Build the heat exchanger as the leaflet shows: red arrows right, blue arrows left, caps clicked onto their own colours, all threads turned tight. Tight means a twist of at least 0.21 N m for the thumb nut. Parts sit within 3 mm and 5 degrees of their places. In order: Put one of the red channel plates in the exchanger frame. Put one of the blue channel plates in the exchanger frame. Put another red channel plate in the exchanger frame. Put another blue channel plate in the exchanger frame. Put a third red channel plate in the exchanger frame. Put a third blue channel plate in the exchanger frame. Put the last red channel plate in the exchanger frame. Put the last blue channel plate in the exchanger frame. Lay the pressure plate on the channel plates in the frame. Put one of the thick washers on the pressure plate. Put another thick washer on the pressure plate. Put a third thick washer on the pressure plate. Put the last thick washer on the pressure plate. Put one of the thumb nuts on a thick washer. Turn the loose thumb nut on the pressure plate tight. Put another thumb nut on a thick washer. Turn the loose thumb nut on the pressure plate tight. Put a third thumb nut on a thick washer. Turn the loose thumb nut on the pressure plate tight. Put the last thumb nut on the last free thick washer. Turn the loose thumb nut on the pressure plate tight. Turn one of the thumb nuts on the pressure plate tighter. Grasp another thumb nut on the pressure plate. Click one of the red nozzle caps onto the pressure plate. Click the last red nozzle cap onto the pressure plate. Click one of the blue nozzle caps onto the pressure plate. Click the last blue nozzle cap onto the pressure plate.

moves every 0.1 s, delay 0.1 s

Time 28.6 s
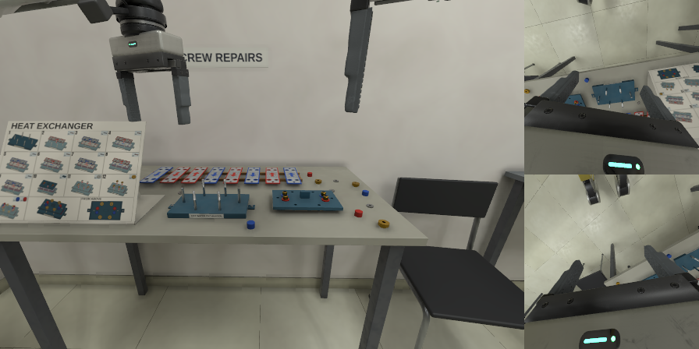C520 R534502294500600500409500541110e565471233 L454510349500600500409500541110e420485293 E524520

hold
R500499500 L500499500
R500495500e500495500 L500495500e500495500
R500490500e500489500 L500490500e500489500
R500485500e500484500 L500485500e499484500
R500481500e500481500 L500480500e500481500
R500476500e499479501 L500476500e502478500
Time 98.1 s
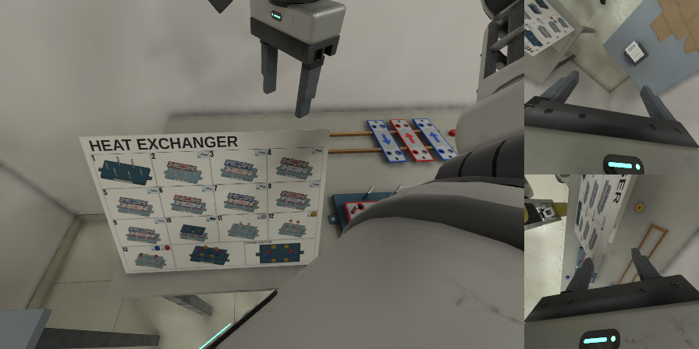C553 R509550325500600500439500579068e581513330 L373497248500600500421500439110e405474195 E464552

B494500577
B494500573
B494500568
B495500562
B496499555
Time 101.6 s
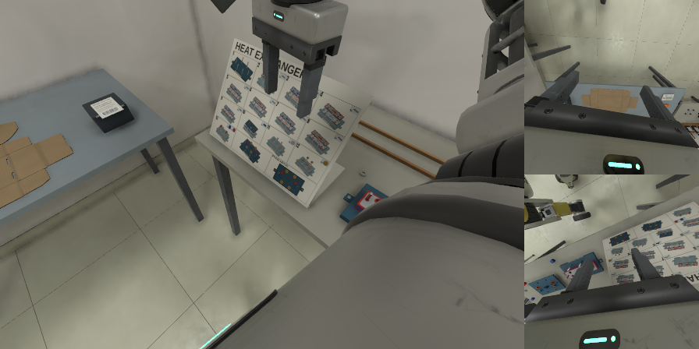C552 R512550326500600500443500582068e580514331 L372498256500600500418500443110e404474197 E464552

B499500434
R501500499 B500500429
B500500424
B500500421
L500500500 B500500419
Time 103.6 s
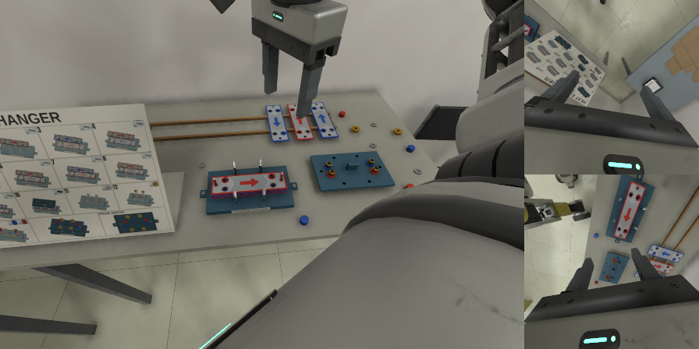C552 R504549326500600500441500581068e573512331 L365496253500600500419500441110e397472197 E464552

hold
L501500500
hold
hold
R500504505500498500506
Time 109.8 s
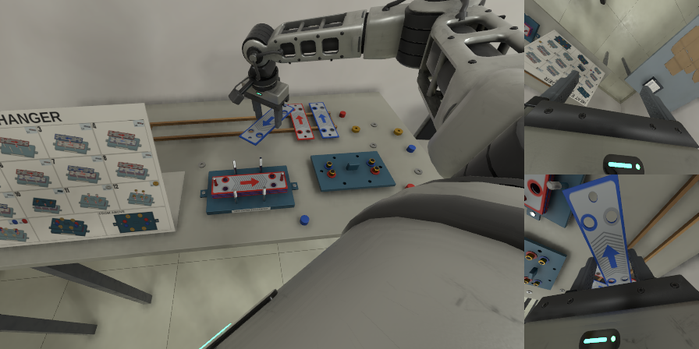C552 R498600375511598514424500564057e556528339 L366496253500600500419500441110e398472197 E464552

R480500436500536500500
R480501437500535500500
R481503441499533500500
R485506453499527500500
R489507466499519500500e486502502
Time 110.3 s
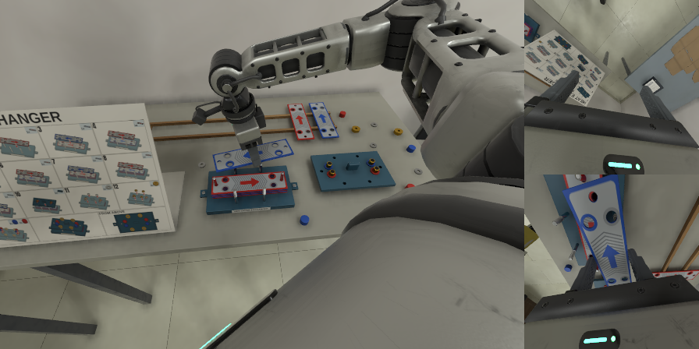C552 R488600343517598505476500597057e550530340 L366496253500600500419500441110e398472197 E464552

R494507480499511500500
R497505492500505501500
R499504498
hold
hold
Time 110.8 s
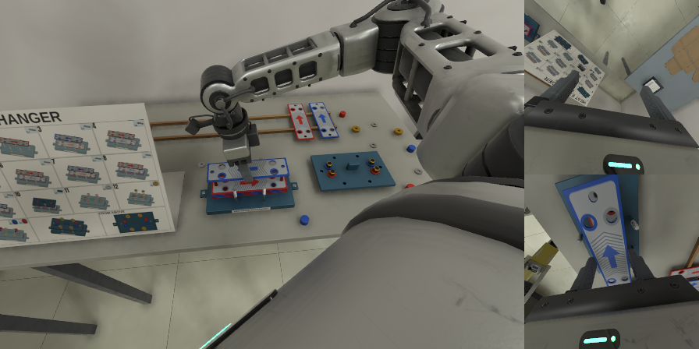C552 R486603336517599502490500599057e546531341 L366496253500600500419500441110e398472197 E464552

R500500500
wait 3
R500501500
R500502500
R500504500
R500506500
R500508500499501499500
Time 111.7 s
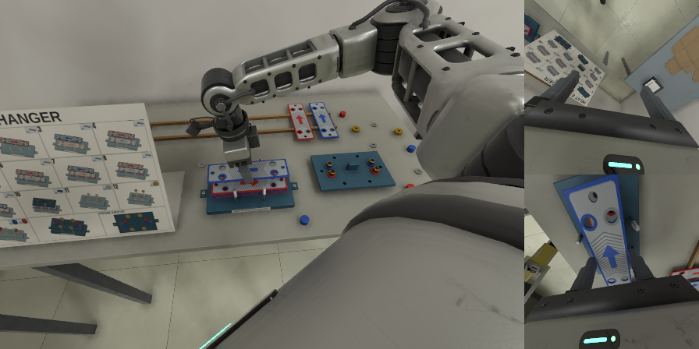C552 R486604336517599502490500599057e546532341 L366496253500600500419500441110e398472197 E464552

R500509500
R500511500
R500513500
R500515500
R500515500
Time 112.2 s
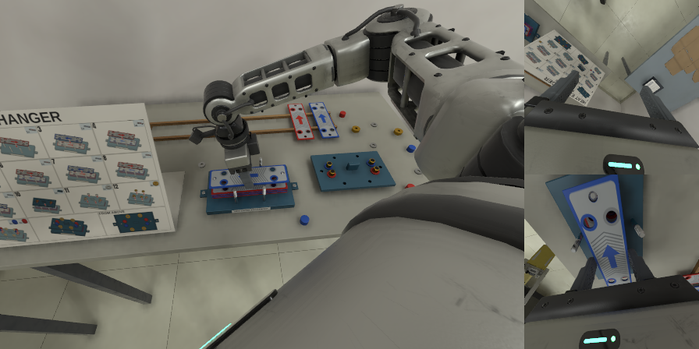C552 R486610336518598501491501600057e545534341 L366496253500600500419500441110e398472197 E464552

R500513500
R500510500
R500506500
R500503500
R500501500
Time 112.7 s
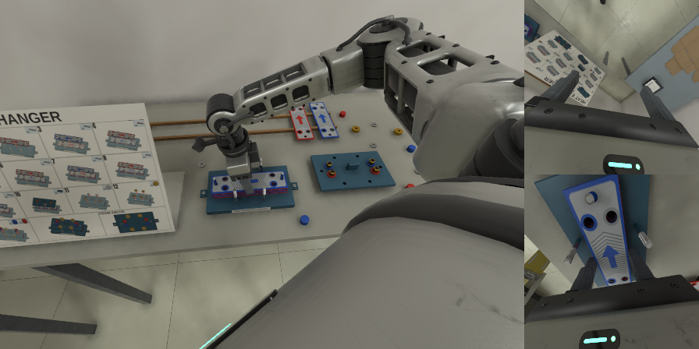C552 R486616336518598501490501600057e544537341 L366496253500600500419500441110e398472197 E464552

hold
hold
R500501500500500500511
hold
hold
hold
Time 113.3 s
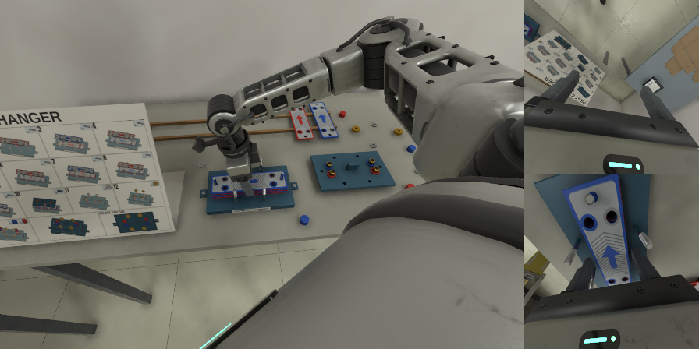C552 R486616336517598501491501600068e544537341 L366496253500600500419500441110e398472197 E464552

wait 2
R500495500
R500489500
R500479500
R500471500
R501464502500499500500
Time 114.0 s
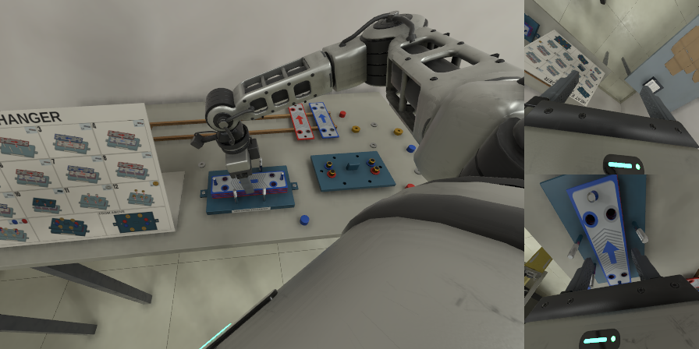C552 R486612336517598501491501600068e545535341 L366496253500600500419500441110e398472197 E464552

R504464506500496499500
R510473517500490499500
R517484528500483500506
R524497541500475500500
R529507550500470500500e526497494
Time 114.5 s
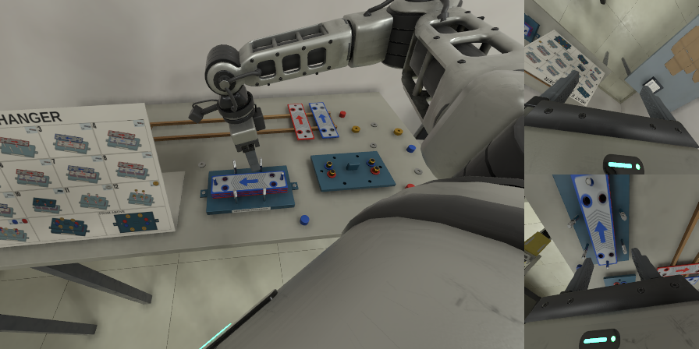C552 R490596343517598504476500597074e552529340 L366496253500600500419500441110e398472197 E464552

R532513554500467500500e526498493
R533513555500465500500
R533513555500465500500
R532513555501465500500
R532513555501465500500
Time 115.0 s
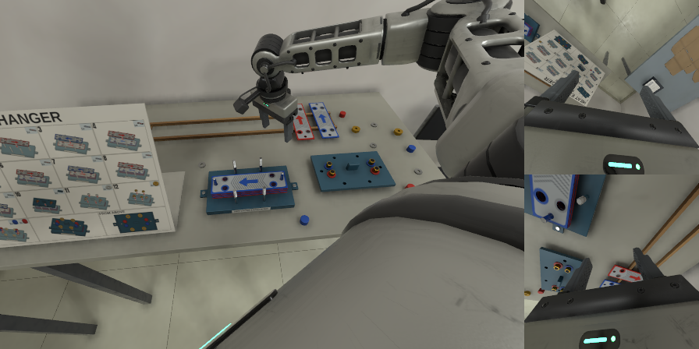C552 R507602371512599512426501567074e564529337 L366496253500600500419500441110e397473196 E464552

R531513555500465500500
R531513554500466500500
R529514550501468500500
R523514541501473500500
R516513531500479500500
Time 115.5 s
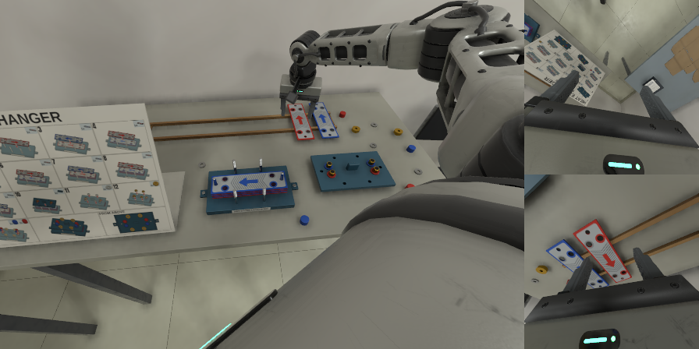C552 R524609400502599517401500512074e565533336 L366496253500600500419500441110e397472196 E464552

R508510518500488500500
R503507508501495500500
R500503502501498500500
R500501501
hold
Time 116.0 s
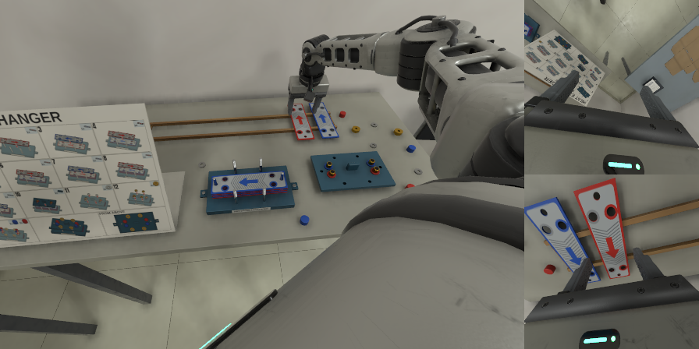C552 R529614409499598518400500491074e560537338 L366496253500600500419500441110e398472196 E464552

hold
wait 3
R500503500
R500506500
R500512500
R499515500
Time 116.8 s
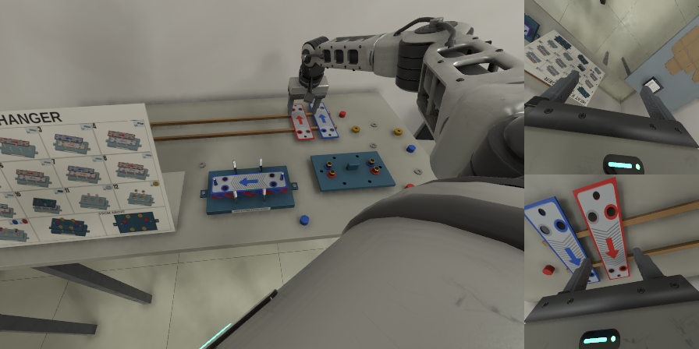C552 R529615409499598518400500491074e559537338 L366496253500600500419500441110e398472196 E464552

R500516500
R500513500
R500509500
R499505500
hold
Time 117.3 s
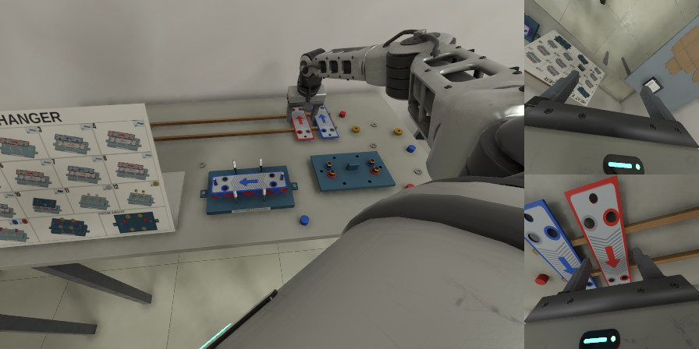C552 R529622409498598518400500491074e556541338 L366496253500600500419500441110e397472196 E464552

hold
R501500500500499500460
R501500500499500500460
R500500500499500500460
R499500500500500500490
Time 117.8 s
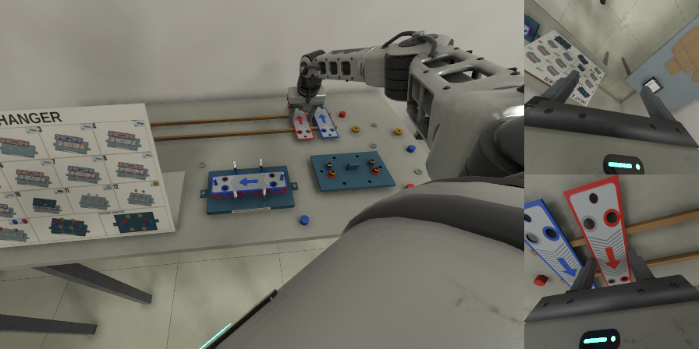C552 R529623409498598517400500491057e556541338 L366496253500600500419500441110e398472196 E464552

R500500500500500500490
R500500500500500500490
hold
hold
hold
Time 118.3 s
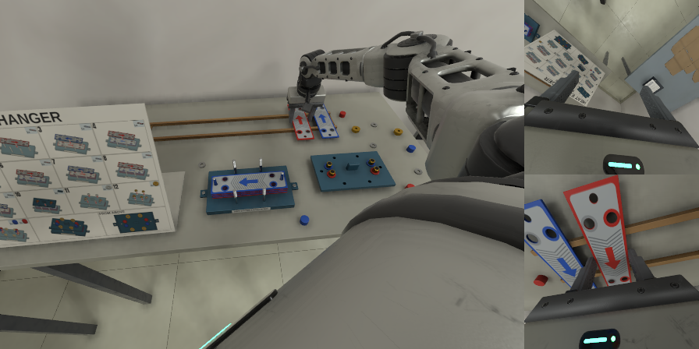C552 R529623409498598517400500490057e556541338 L366496253500600500419500441110e397472196 E464552

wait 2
R500496499
R499489498500502500500
R496478492500507500500
R492468485500513500500
R487462477500520500500e519474497
R482461469500526500500
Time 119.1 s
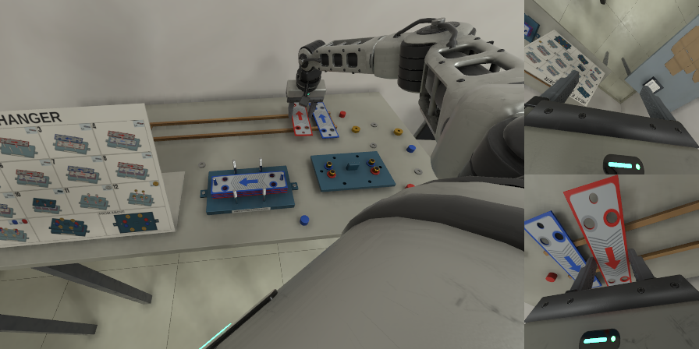C552 R527614405500598518400500501057e561536337 L366496253500600500419500441110e397472196 E464552

R477468461500529500500
R474477455499531500500
R471488450499531500500
R468496447499531500500
R467500446500531501500
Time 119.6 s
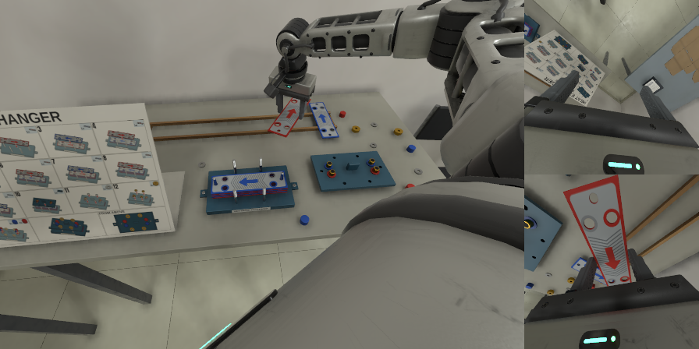C552 R515599384509598515414500551057e567527336 L366496253500600500419500441110e398472197 E464552

R468500445500531501500
R468500445499531500500
R467501445499531500500e475500508
R468502447500530500500e472499508
R471502450500528500500
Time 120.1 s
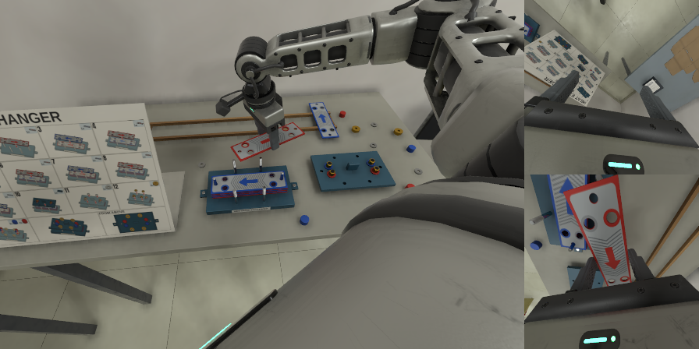C552 R497599355516598508454500589057e558528339 L366496253500600500419500441110e397472197 E464552

R477505460499523500500
R483507471499517501500
R490507484500510501500
R495505494500504500500
R499503498500501500500
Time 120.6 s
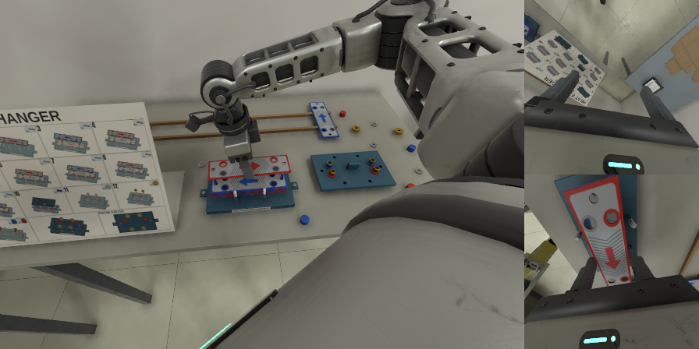C552 R486601336517598502489500599057e547530341 L366495253500600500419500441110e398472197 E464552

hold
hold
R500500501
hold
hold
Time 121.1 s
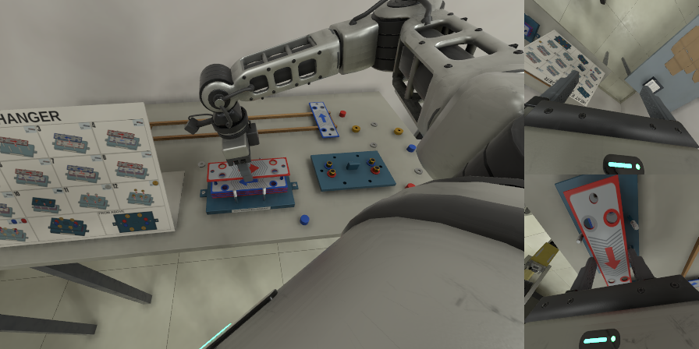C552 R486602336517598502490500600057e546530341 L366495253500600500419500441110e398472197 E464552

hold
R500501500
R500502500
R500504500
R500506500
R500508500
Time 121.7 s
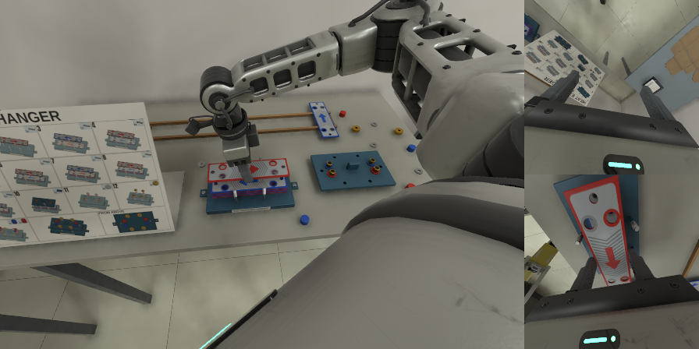C552 R486604336517598502490500600057e546531341 L366495253500600500419500441110e398472197 E464552

R499508500
R500510500
R500512500
R500514500
R500514500
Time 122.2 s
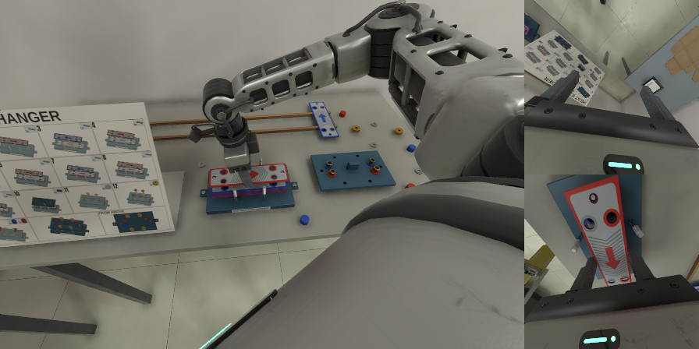C552 R486609336517598502490500600057e545533341 L366495253500600500419500441110e398472197 E464552

R500512500
R500509500
R500506500
R500504500
hold
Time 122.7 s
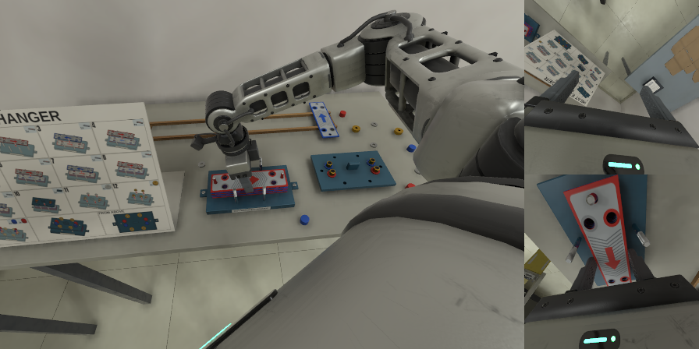C552 R486614336517599502490500600057e544536341 L366495253500600500419500441110e398472197 E464552

hold
hold
R500501500500500499511
hold
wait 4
R500495500
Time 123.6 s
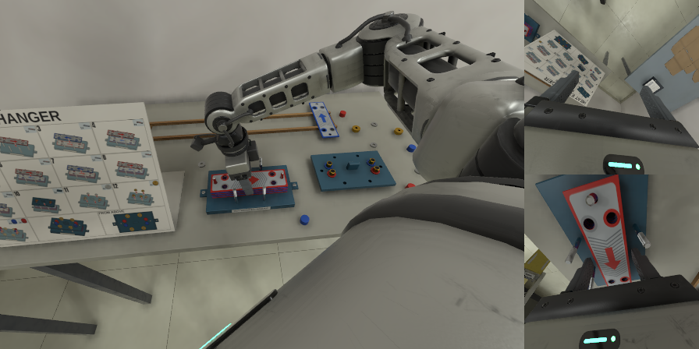C552 R486615336518598502490500600068e543536341 L366495253500600500419500441110e398472197 E464552

R500489500
R500480500
R501472501500501500500
R505468505500504501500
R510470511500507502500
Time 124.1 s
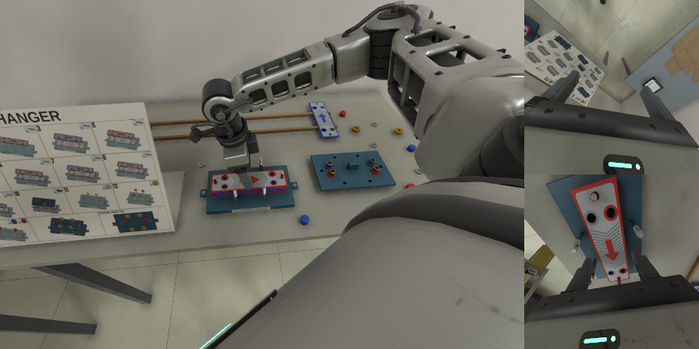C552 R486607336518598502491500600068e545533341 L366495253500600500419500441110e398472197 E464552

R520479523500513503500
R528489533500519504506e534491493
R535497541500524505500
R539501545501526506500
R541504547502528506500
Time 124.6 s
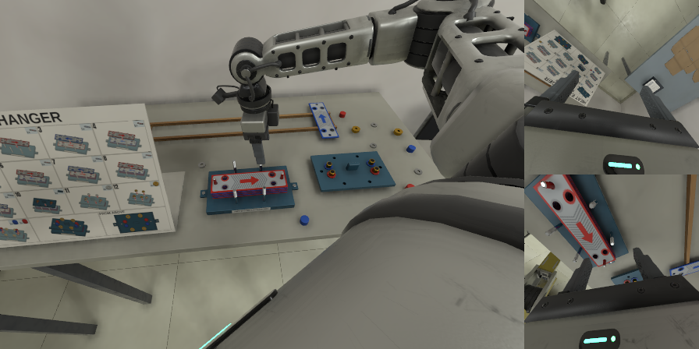C552 R498598350511599498519500598074e561528338 L366496253500600500419500441110e397472196 E464552

R541503548503528505500
R541503548503528505500
R540503548504527505500
R541503549505527505500
R541503549505528504500
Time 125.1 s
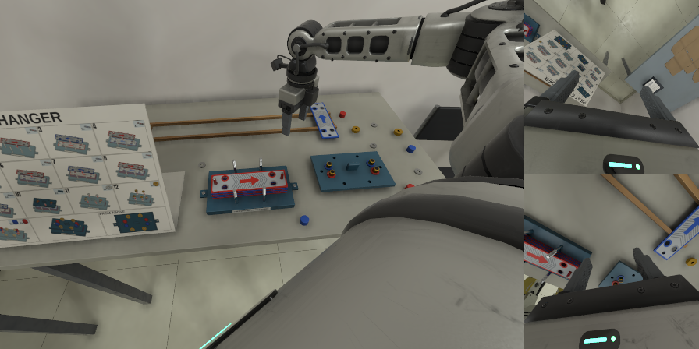C552 R520600375500600500565501576074e575530332 L366496253500600500419500441110e397473196 E464552

R541503549505528503500
R540505548506527503500
R537512545507527502500e490503506
R532520540506526501500
R524525531505521501500
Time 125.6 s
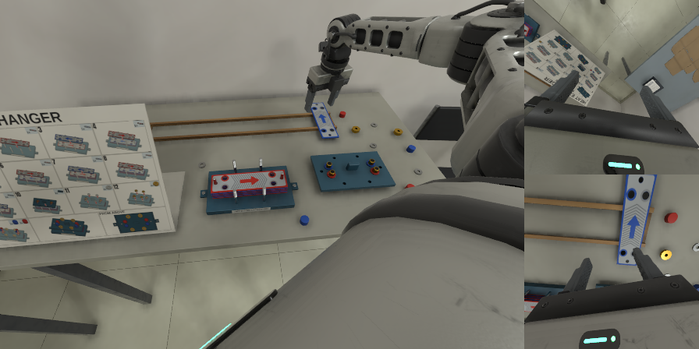C552 R542603401496599511594501534074e574531332 L366496253500600500419500441110e397473196 E464552

R517527521504515501500
R509520511503509500500
R502512505
hold
R499502500
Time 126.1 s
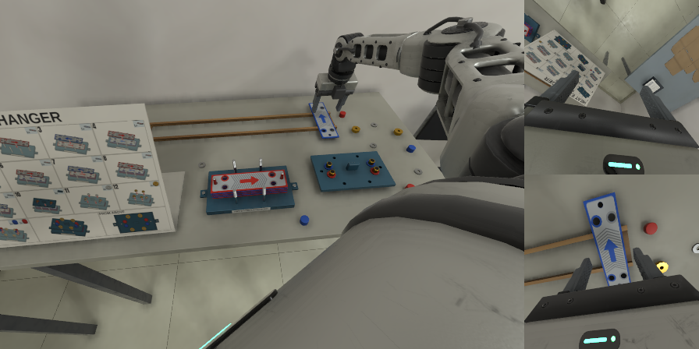C552 R550613411498599517600500510074e567537335 L366496253500600500419500441110e397472196 E464552

R500501500
hold
R500500500500501500500
hold
R500500500500500500500
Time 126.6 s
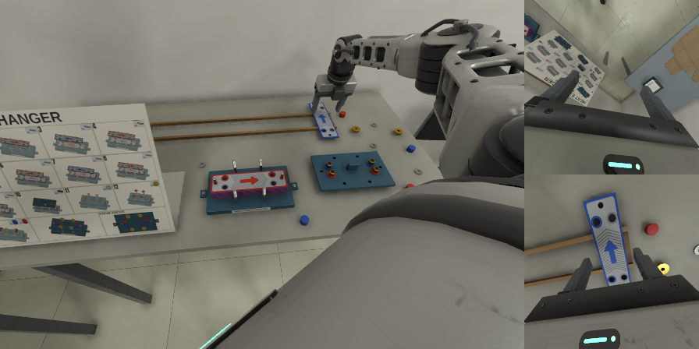C552 R550614411498598517600500509074e567537335 L366496253500600500419500441110e397472196 E464552

hold
hold
R500503500
R500506500
R500511500
R499515500
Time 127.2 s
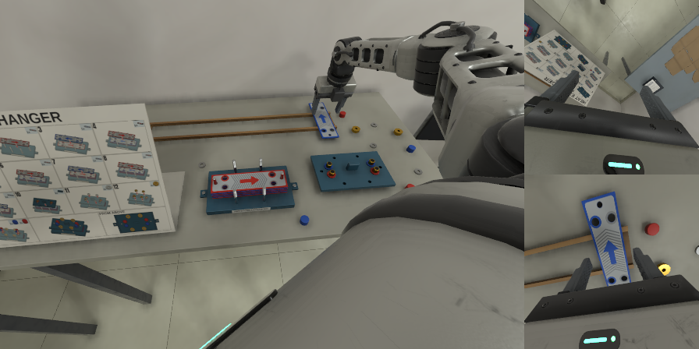C552 R550616411498598517600500509074e566538335 L366496253500600500419500441110e397473196 E464552

R499515500
R500513499
R500509500
R500505500
R500502500
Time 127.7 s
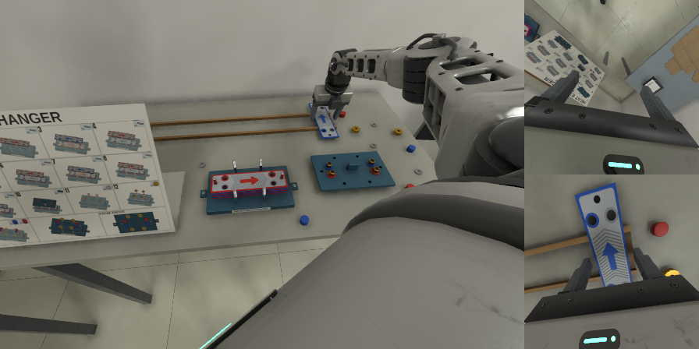C552 R550622411498598517600500509074e563541336 L366496253500600500419500441110e397472196 E464552

hold
R500500500500500500460
R500500500500500500460
R500500500500500500460
R500500500500500500490
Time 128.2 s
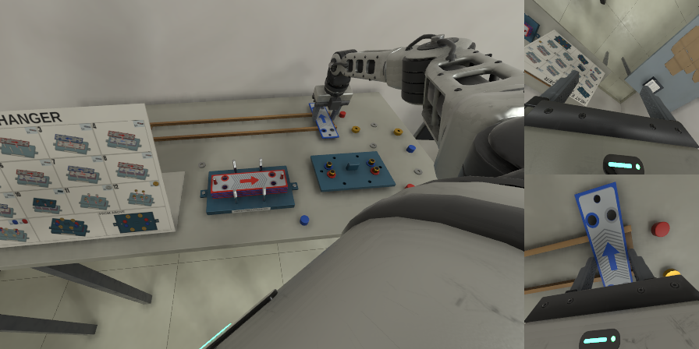C552 R550623411498598517600500509057e563542336 L366496253500600500419500441110e397473196 E464552

R500500500500500500490
R500500500500500500490
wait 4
R500495499
R498489498500498500500
R494478493500494500500
R488469487500488500500
R482462480500482500500
R476461473500478500500
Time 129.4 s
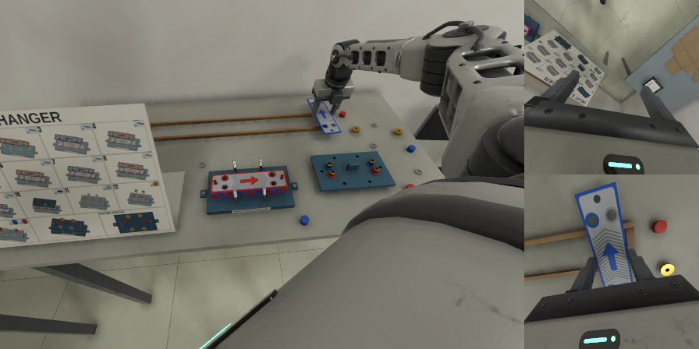C552 R547614408497598517598500518057e570536334 L366496253500600500419500441110e397472196 E464552

R470468465500475500500
R465478460499473500500
R462489456499473500500
R459496454499473500500
R458499452499473501500
